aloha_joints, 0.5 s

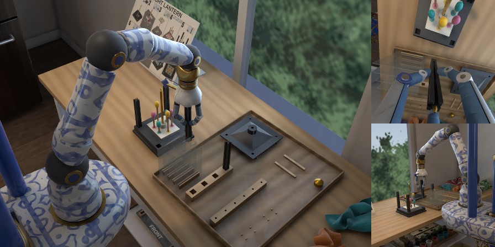R joints 8 22 16 105 -7 54 24, 495 38 167, 0 0 -100, 97 -23 0, 14, tips 0 -13 147, 16 9 147, -12 7 146. Torso joints 579. Base. Camera -152 -791 1135, 45 58 -68, 79 -61 0
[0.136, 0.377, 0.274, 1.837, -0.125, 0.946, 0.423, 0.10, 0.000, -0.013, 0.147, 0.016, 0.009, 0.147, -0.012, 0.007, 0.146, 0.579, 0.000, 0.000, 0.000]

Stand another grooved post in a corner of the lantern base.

[0.009, 0.254, 0.318, 2.060, -0.097, 0.842, 0.623, 0.00, 0.000, -0.005, 0.144, 0.006, 0.002, 0.142, -0.005, 0.004, 0.143, 0.579, 0.000, 0.000, 0.000]
